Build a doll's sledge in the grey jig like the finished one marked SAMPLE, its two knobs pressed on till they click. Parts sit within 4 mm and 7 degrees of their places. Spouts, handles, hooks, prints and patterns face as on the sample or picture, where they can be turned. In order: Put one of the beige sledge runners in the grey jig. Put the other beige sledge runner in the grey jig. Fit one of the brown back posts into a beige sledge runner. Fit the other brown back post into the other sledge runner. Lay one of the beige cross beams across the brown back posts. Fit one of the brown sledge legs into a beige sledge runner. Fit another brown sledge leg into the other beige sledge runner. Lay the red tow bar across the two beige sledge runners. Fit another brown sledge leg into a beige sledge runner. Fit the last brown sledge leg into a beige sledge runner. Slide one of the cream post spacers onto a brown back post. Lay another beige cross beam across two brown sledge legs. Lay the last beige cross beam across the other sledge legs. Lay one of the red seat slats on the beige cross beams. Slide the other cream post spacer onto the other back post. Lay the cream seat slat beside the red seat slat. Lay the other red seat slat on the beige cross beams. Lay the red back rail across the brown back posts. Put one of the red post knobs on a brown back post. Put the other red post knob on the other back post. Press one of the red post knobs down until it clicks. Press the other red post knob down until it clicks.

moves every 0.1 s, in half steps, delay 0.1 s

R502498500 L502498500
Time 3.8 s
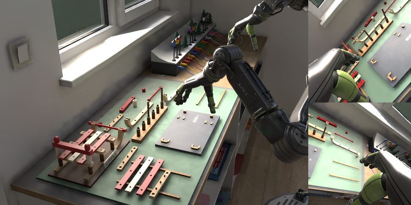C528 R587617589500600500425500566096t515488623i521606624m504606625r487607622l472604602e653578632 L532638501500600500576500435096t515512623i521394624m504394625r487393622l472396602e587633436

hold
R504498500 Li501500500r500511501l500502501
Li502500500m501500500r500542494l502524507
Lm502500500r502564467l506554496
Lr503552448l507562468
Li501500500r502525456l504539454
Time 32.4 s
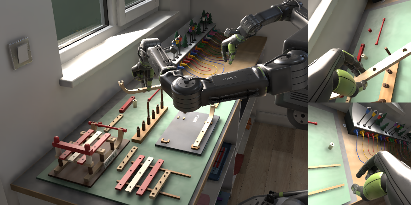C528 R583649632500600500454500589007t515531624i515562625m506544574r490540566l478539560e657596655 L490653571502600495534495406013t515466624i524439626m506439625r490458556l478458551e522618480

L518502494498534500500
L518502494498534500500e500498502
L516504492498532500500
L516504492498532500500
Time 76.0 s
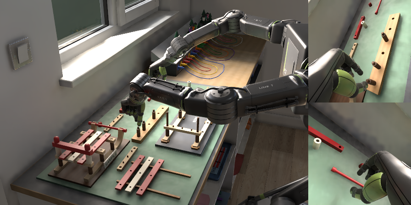C528 R499675631500600500409500542018t515524625i515569626m507544574r490540566l478539559e591606646 L480671535500600500537500407008t515469625i515438625m506456574r490460566l478461559e545619464

R489498534 L502504498
R496498514502498500500
hold
hold
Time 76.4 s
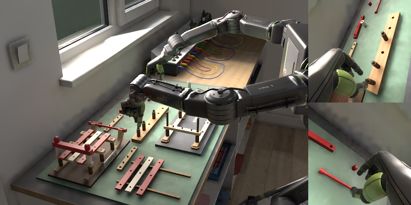C528 R497675637500600500408500539018t515524625i515569626m507544574r490540566l478539559e591607647 L480672535500600500537500407008t515469625i515438625m506456574r490460566l478461559e545620464

hold
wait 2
R502496494 L502498496
hold
hold
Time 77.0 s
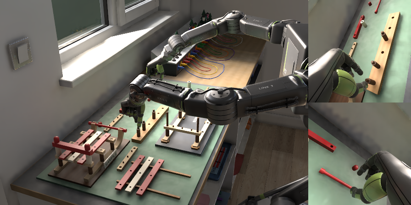C528 R497675637500600500408500539018t515524625i515569626m507544574r490540566l478539559e591607647 L480672535500600500537500407008t515469625i515438625m506456574r490460566l478461559e545620464

L504498496
hold
L502498498
Rt500497501i500505501
Rt500486502i499517502
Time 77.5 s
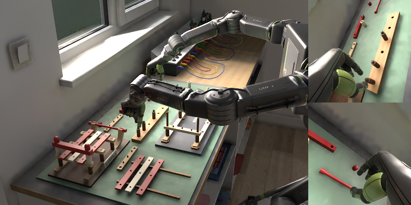C528 R497675637500600500408500539018t515524625i515569626m507544574r490540566l478539559e591607646 L480672535500600500537500407008t515469625i515438625m506456574r490460566l478461559e545620464

Rt500473501i500529500
Rt500469498i500529497
Rt500477496i501519496
hold
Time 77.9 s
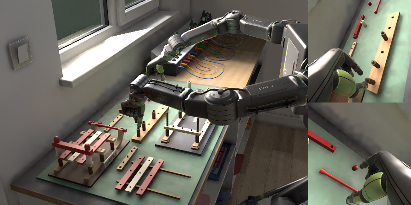C528 R497675637500600500408500539056t515499626i515596626m506544574r490540566l478539559e591607647 L480672535500600500537500407008t515469625i515438625m506456574r490460566l478461559e545620464

hold
hold
hold
hold
hold
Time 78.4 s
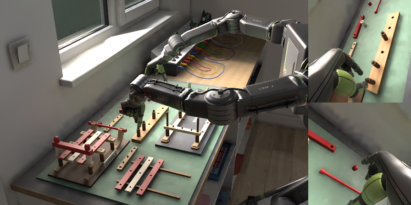C528 R497675637500600500408500539072t515488623i515605624m506544574r490540566l478539559e591607647 L480672535500600500537500407008t515469625i515438625m506456574r490460566l478461559e545620464

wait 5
R502500498t500504501i500498501 L504506498
R502504498t501516501i500488501 L504514498
R502506498t501517499 L504516496
R500506498t500514496i500487498 L502510498
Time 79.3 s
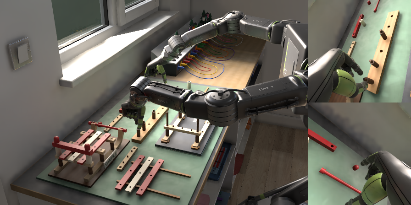C528 R497676637500600500408500539058t515497624i515597625m506544574r490540566l478539559e591607646 L480675535500600500537500407008t515469625i515438625m506456574r490460566l478461559e545621464

R502506498t500510489i500488488 L502510498
R502506498t500511485i500486483 L502510498t500493499i500505500
R502508498t501510487i501489486 Le498496504
R502508498t501513492i501490493 L502498498500500500500i501505500
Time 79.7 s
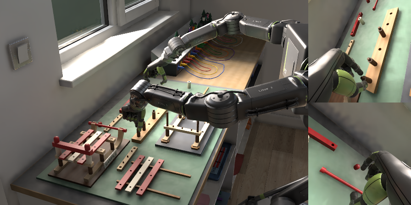C528 R497678637500600500408500539033t516513612i515579612m506544574r490540566l478539559e591608646 L480677535500600500537500407004t515466625i515439626m506456574r490460566l478461559e546623464

R502510498t501510497i502490498 L502496498t500496500i501506500
R502510498t501511499i501489499 Lt500501500i500502500
R502510498t500500499i500499499m500500499 Lt501496499i501505498m500500499r500500499
R502510498t500498500i501496500m499500500 Lt501491497i501508496m500500497r500500497l501499498
